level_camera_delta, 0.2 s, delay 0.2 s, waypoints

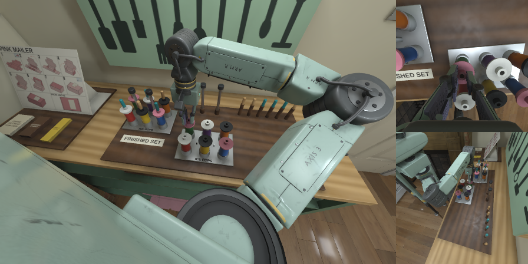R -38 373 357, 0 100 0, 97 0 -23, 16. Base. Head 26 52. Camera 515, 0 79 62, 100 0 0

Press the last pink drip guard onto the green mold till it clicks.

R501518500498500500485 B500500500
